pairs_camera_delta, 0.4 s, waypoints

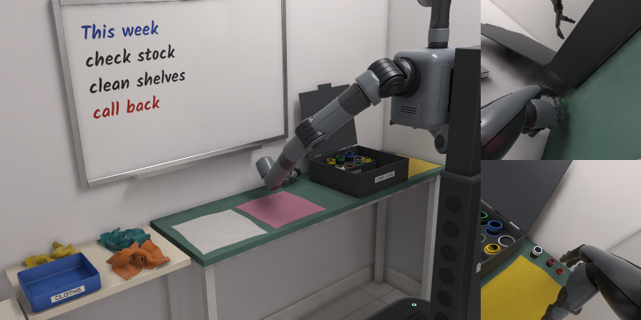R 743 -165 2184, 5 95 30, -58 -22 78, 96, tips 17 -13 122, 29 106 123, 6 107 125, -18 107 121. L 211 97 2084, 17 68 72, -59 65 -47, 0, tips 35 -77 95, 29 -109 120, 6 -40 65, -13 -38 59. Base. Camera 740, -5 -95 -30

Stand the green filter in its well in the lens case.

R: position x=+0 y=+0 z=+0 | L: position x=-9 y=+4 z=-7 rotation rx=-0.6 ry=+0.6 rz=-0.2 thumb thumb_x=+0 thumb_y=+1 thumb_z=+0 index index_x=+0 index_y=+3 index_z=+2 middle middle_x=+0 middle_y=+1 middle_z=+0 ring ring_x=+0 ring_y=+0 ring_z=+0 | base forward=+0 left=+0 turn_left=+0.0
